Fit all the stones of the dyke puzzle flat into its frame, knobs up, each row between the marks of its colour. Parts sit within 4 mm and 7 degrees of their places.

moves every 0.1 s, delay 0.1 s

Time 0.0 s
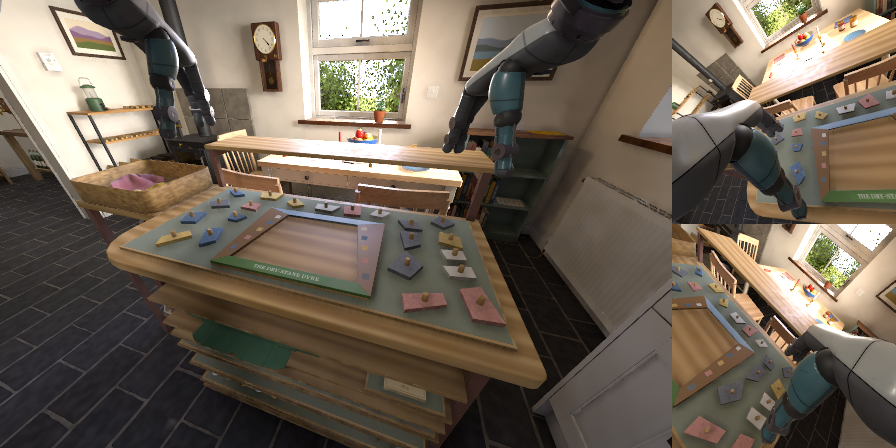C532 R558522346500600500493500600119t521486652i530630654m506630655e654521276 L432513362500600499508499400119t521514652i530370654m506370654e354513272 E496532

hold
R500499500 L500499500
R500495500e498501503 L500495499e502503505
R500490499e497500505 L500489499e504504508
R500485499e496496505 L500485500e504499508
R500482499e496491504 L500482500e504494506
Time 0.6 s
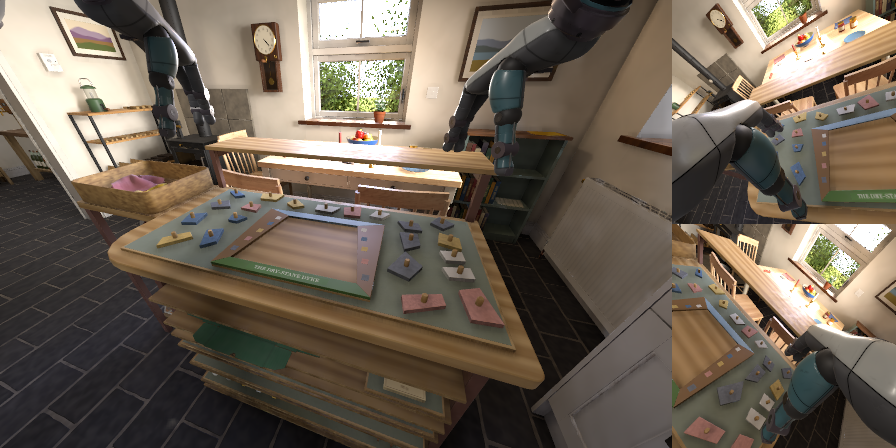C532 R558522346500600500492500600119t521486652i530630654m506630655e653522277 L432512363500600499508499400119t521514652i530370654m506370654e355515274 E496532

R500477500e496486504 L501476499501500500500e506489506
R500475500e495485505 L500474499e507489507
R500475500e495485504 L500475500e507487507
R500477500501500500500e496484503 L500477500e506485505
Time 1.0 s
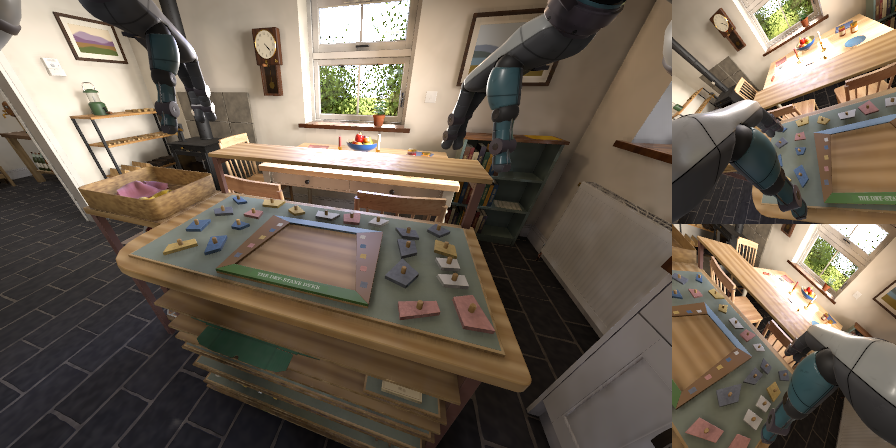C531 R558520348500600500492500600119t521486652i530630654m506630655e651526282 L432510365500600500508500400119t521514652i530370654m506370654e357520279 E496532

R500477500e497482501 L501477500e505483504
R500477499e497480501 L500477500e504483502
R500476499e497480501 L500476500e505483503
R500478500e497481501 L499478500e504483502
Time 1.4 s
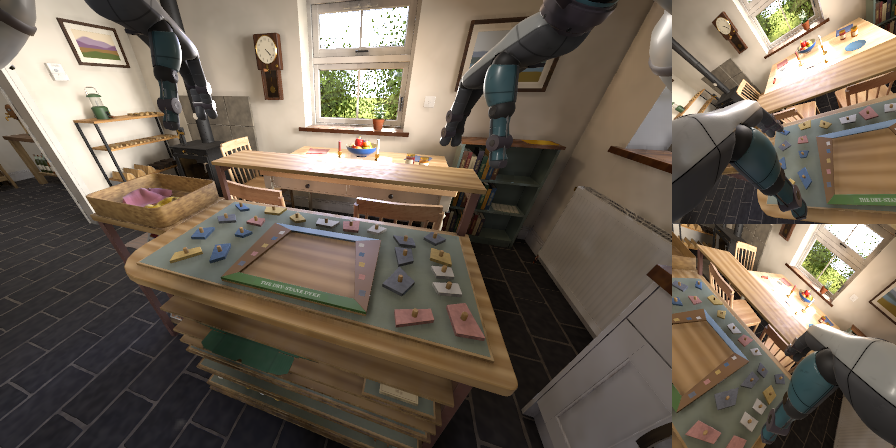C532 R557520351499600501492499600119t521486652i530630654m506630655e649528285 L432510367500600500508500400119t521514652i530370654m506370654e359523283 E496532

R500476501e497480501 L500476500e504481502
R500475501e497478501 L500475500e504480502
R500475500e497478500 L501474500e504479501
R500478499e498479499 L500477499e504481501
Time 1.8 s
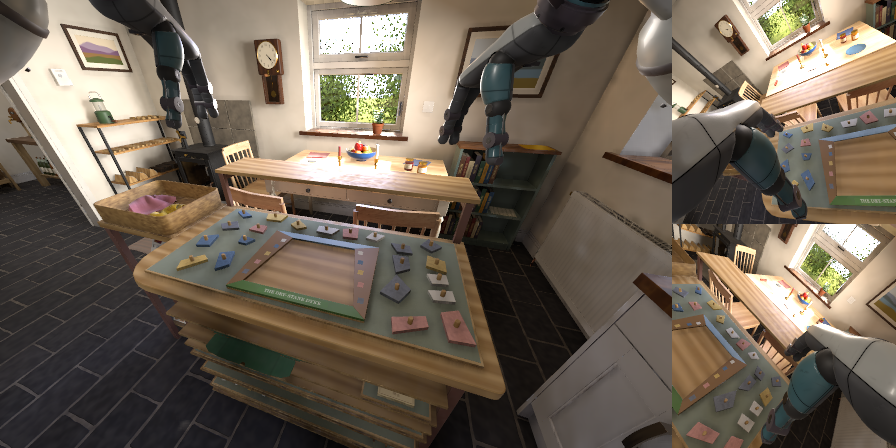C532 R557520353499600501492499600119t521486652i530630654m506630655e648529287 L432510369500600500508500400119t521514652i530370654m506370654e361525286 E496532

R500480499e499481499 L500481499501500501500e503484500
R500481500e499482499 L500481500e503485500
R500482500e499483499 L500481500e503484499
R500481500e499482498 L500481500e503484499
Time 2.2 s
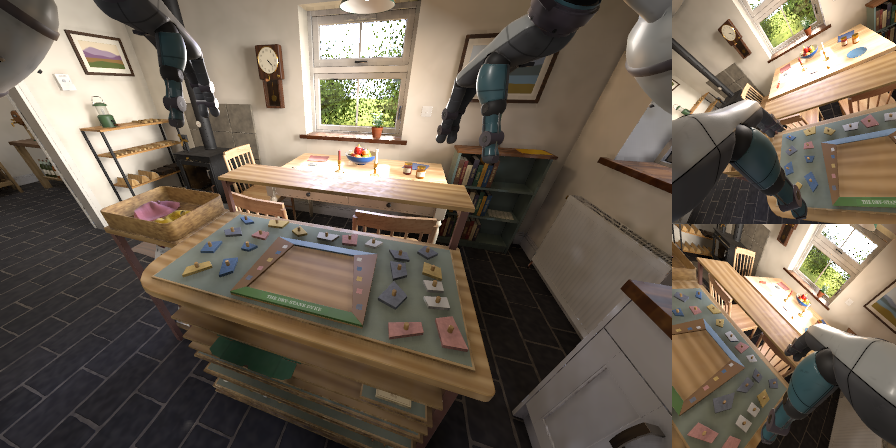C531 R557519355499600501492499600119t521486652i530630654m506630655e647530289 L432509371500600501508501400119t521514652i530370654m506370654e362526289 E496532

R500477499501500500500e499479498 L500476499e504481499
R500478499e499479497 L500478499e504481499
R500482499e499481496 L500481499e503483498
R500479500e499478496 L500480500e503481497
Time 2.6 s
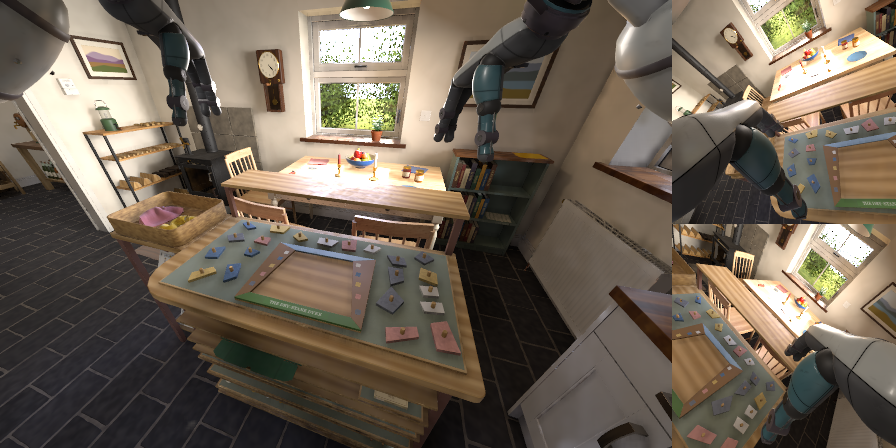C532 R557520358499600501492499600119t521486652i530630654m506630655e646531291 L431510374500600501508501400119t521514652i530370654m506370654e364528291 E496532

R500479500e499478495 L500478500e503480496
R500478499e498477495 L500478500e504480496
R500476499e498475494 L500476500e505479496
R500478500e498476493 L500478499e505480495
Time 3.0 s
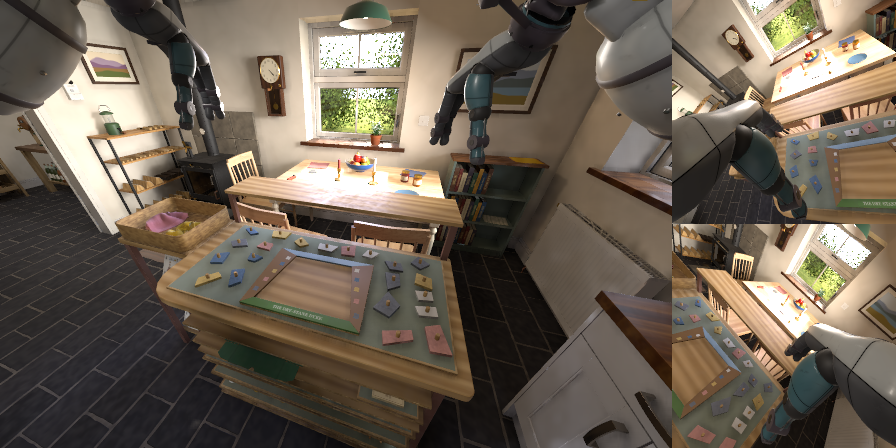C532 R557522362500600501492499600119t521486652i530630654m506630655e646533294 L431512378500600501508501400119t521514652i530370654m506370654e365530295 E496532

R500481500e498478492 L500481500e505482494
R500482501e498477491 L500481501e506481493
R500486501e499479490 L500486502e506484492
R500492502499500500500e499484491 L500493502e506490493
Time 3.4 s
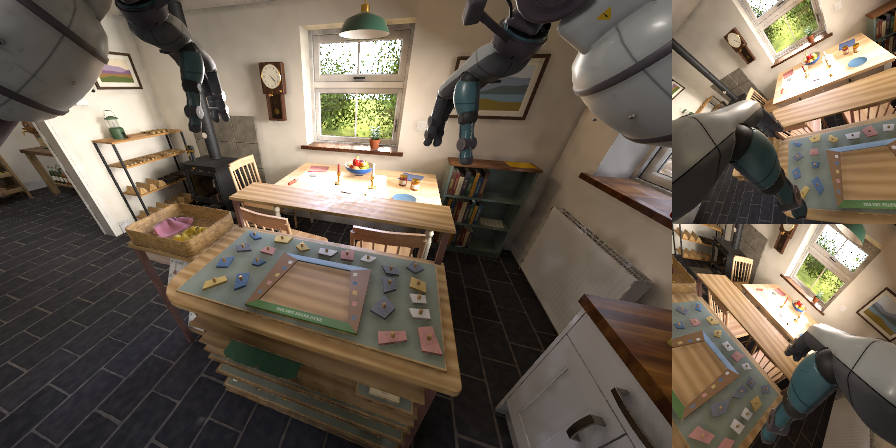C532 R556525370499600501492498600119t521486652i530630654m506630655e644534298 L430515386500600500508500400119t521514652i530370654m506370654e367534300 E496532

R500497502e498491495 L500498503499500500500e507498498
R500503503499500500500e498500499 L500503504e506505502
L500504503
L500499501
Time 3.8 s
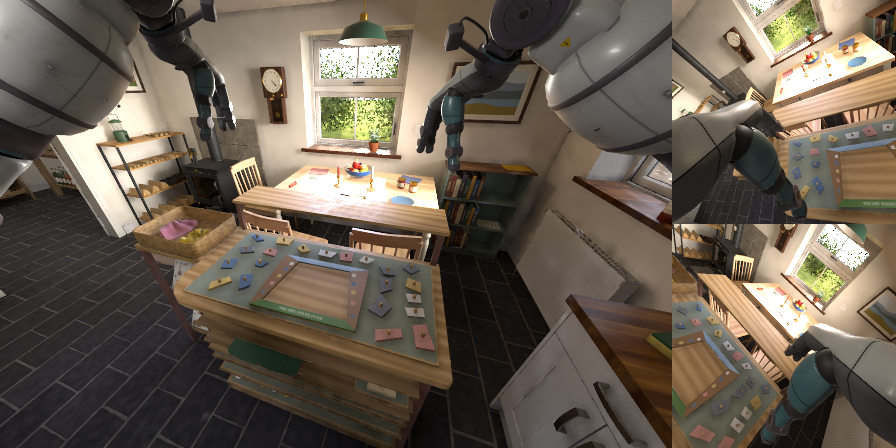C531 R555531377500600500492500600119t521486652i530630654m506630655e643537302 L430521393500600499508499400119t521514652i530370654m506370654e369539305 E496531

R500496499
hold
hold
B501502499
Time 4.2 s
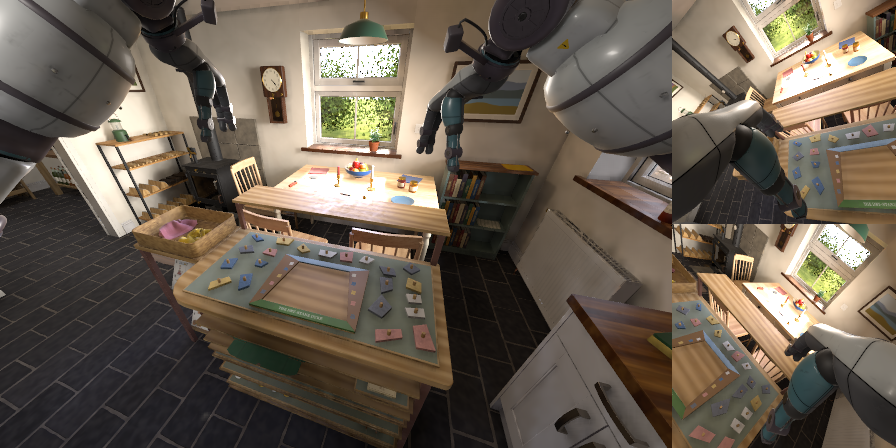C532 R555530377499600500492500600119t521486652i530630654m506630655e643537302 L430521393500600499508499400119t521514652i530370654m506370654e369539305 E496532

B503506496
B505510492
B507515489
B510519486
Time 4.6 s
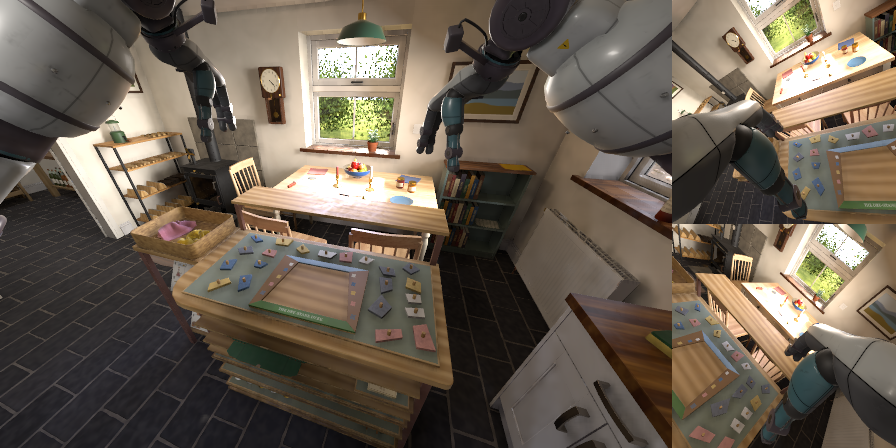C531 R555530377499600500492500600119t521486652i530630654m506630655e642537302 L430521393500600499508499400119t521514652i530370654m506370654e368539305 E496532

L498499500 B512523484
B514526481
B515530479
B517532476
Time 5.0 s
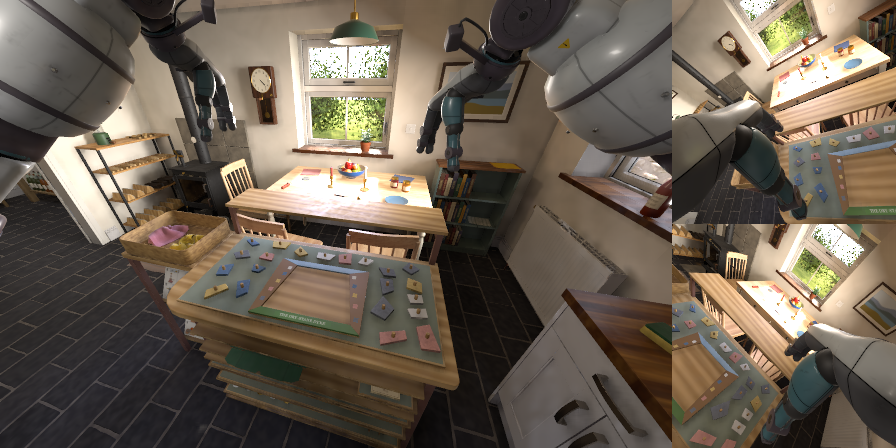C531 R555530377499600500492500600119t521486652i530630654m506630655e643537302 L430520393500600499508499400119t521514652i530370654m506370654e369539305 E496532

B518535475
B519536473
B519538472
B520539472
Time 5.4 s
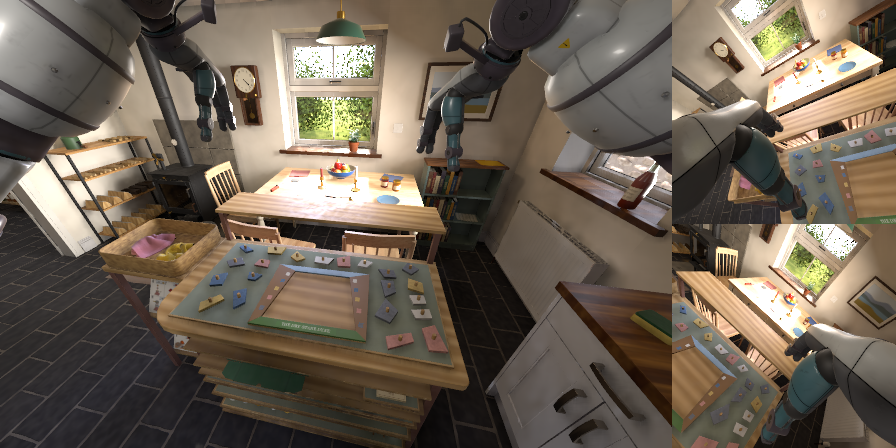C531 R555530377499600500492500600119t521486652i530630654m506630655e643537302 L430520393500600499508499400119t521514652i530370654m506370654e369539305 E496532

B521539472
B521538472
B520538472
B519537473
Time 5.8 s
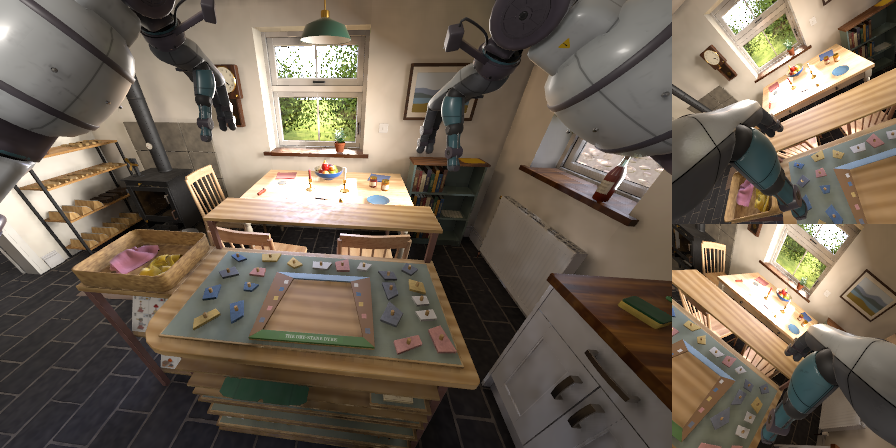C531 R555530377499600500492500600119t521486652i530630654m506630655e643537302 L430520393500600499508499400119t521514652i530370654m506370654e369539305 E496532

B518535474
B517532476
B515530478
B514527480
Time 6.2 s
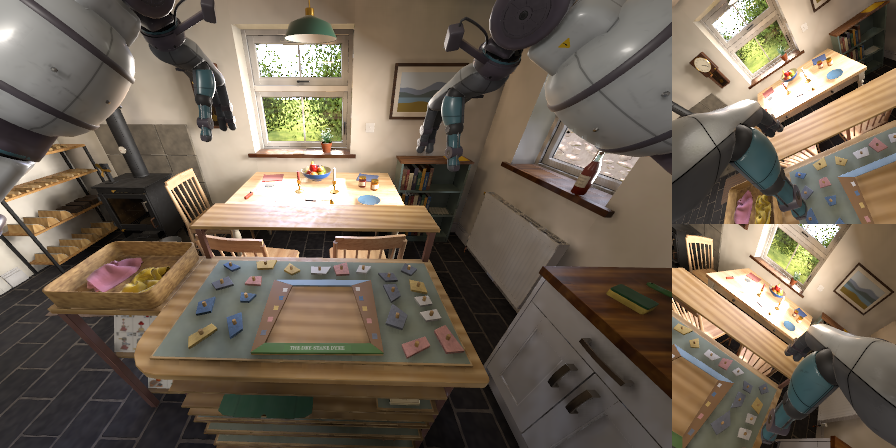C532 R555530377499600500492500600119t521486652i530630654m506630655e643537302 L430520393500600499508499400119t521514652i530370654m506370654e370539305 E496532

B512523483
B510519486
B508516489
B506512492
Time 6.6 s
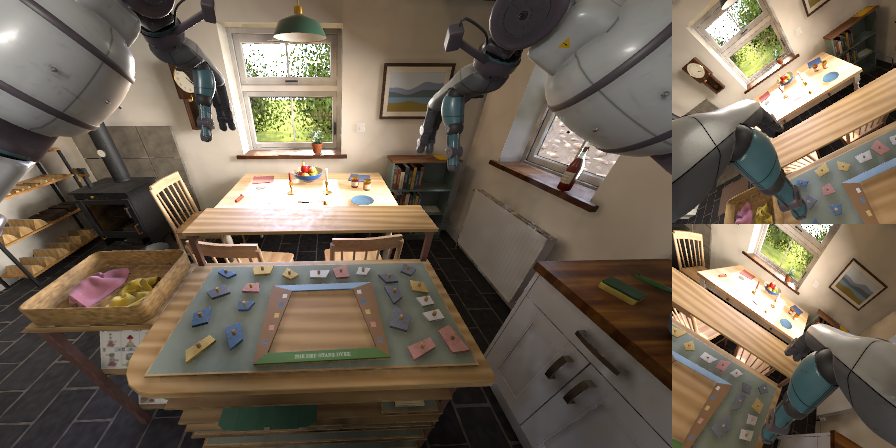C532 R555530377499600500492500600119t521486652i530630654m506630655e643537302 L430521393500600499508499400119t521514652i530370654m506370654e370539305 E496532

B503507495
hold
hold
hold
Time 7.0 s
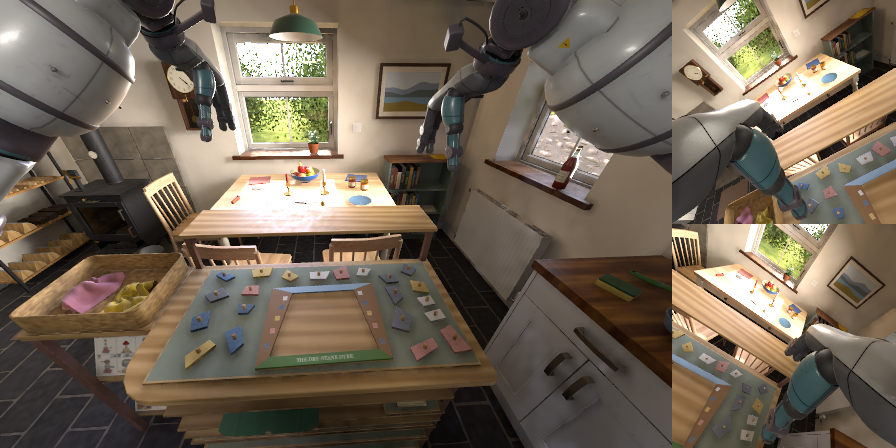C532 R555530377500600500492500600119t521486652i530630654m506630655e644537302 L430521393500600499508499400119t521514652i530370654m506370654e370539305 E496532

hold
hold
hold
hold
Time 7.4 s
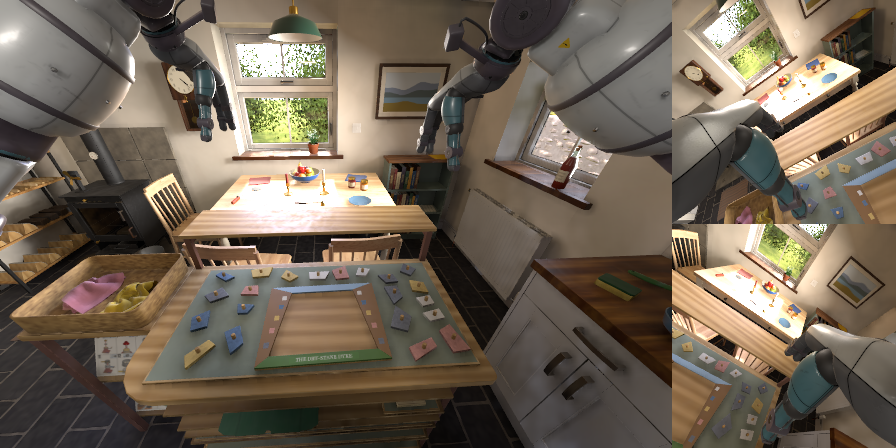C531 R555530377499600500492500600119t521486652i530630654m506630655e643537302 L430520393500600499508499400119t521514652i530370654m506370654e369539305 E496532

hold
hold
hold
hold
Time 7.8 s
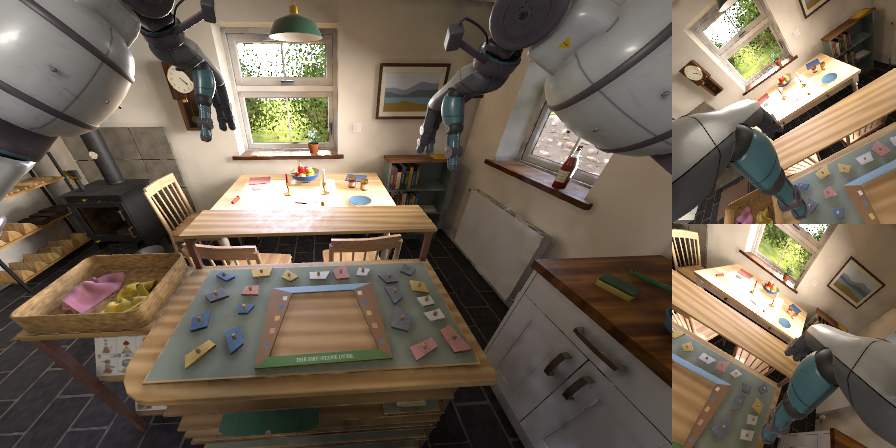C532 R555530377499600500492500600119t521486652i530630654m506630655e643537302 L430520393500600499508499400119t521514652i530370654m506370654e369539305 E496532

E503512
E508535
E514559
E517569
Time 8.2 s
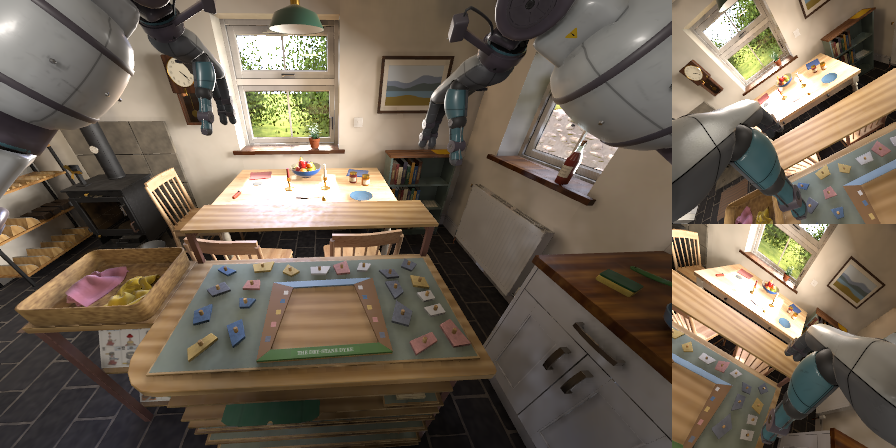C534 R557529376499600500493500600119t521486652i530630654m506630655e644536301 L432519394500600499507499400119t521514652i530370654m506370654e370538306 E496534

E514555
hold
hold
hold
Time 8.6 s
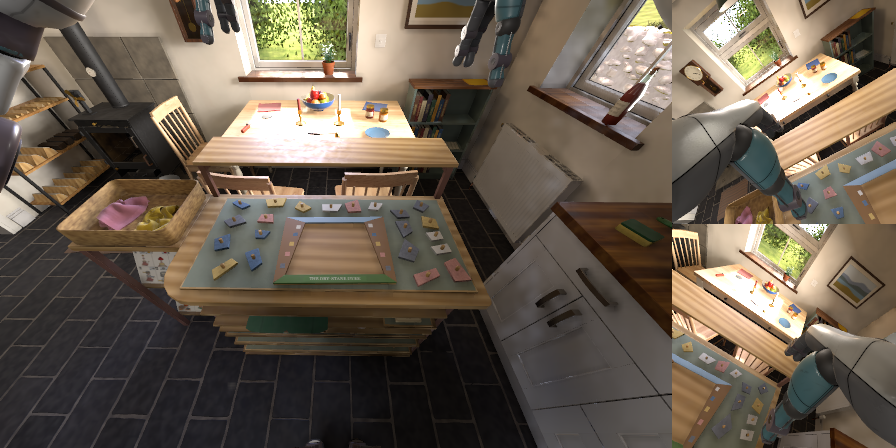C548 R566524375499600500499500600119t521486652i530630654m506630655e648531295 L442514401500600499501499400119t521514652i530370654m506370654e375533317 E500548

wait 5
Li501500500m501500500
Li503500500m502500500
Lm503500500
Li503499500
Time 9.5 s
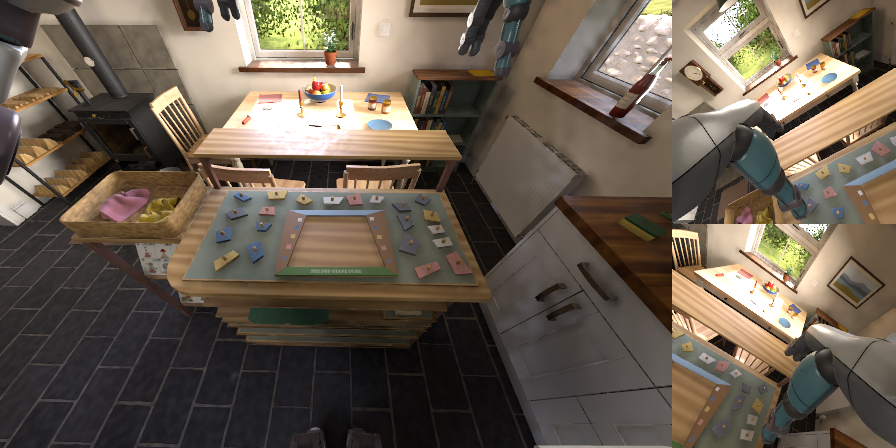C549 R567524375499600500500500600119t521486652i530630654m506630655e648531294 L443514401500600499500499400119t522514652i531371654m507370654e375533318 E500549

hold
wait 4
Ri501500500m501500500
Ri503500500m502500500
Rm503500500
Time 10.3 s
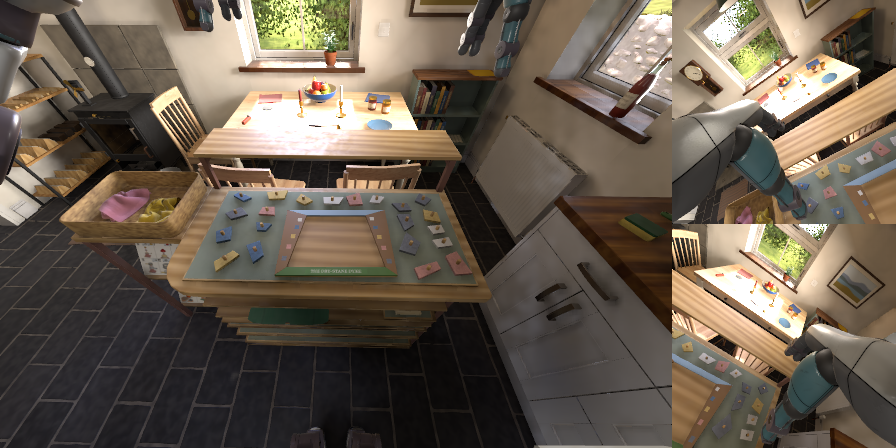C549 R567524375499600500500500600119t521486652i530629654m506630655e648531294 L443514401500600499500499400119t521514652i534370654m509370654e375533318 E500549

Ri503501500
hold
hold
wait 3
R498501500499500502500
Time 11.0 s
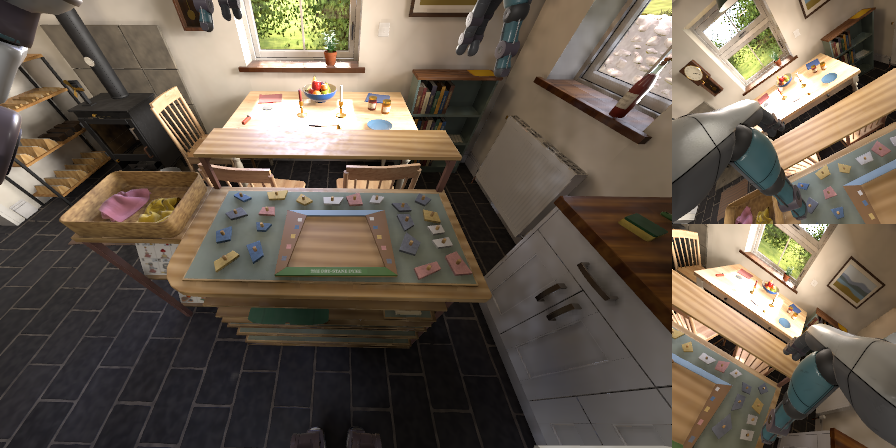C549 R567524375499600500500500600119t521486652i534630654m509630655e648531294 L443514401500600499500499400119t521514652i534370654m509370654e375533318 E500549

R495503499499500504500
R491504499498501506500
R488506499497501508500
R485506498496501511500e501504499
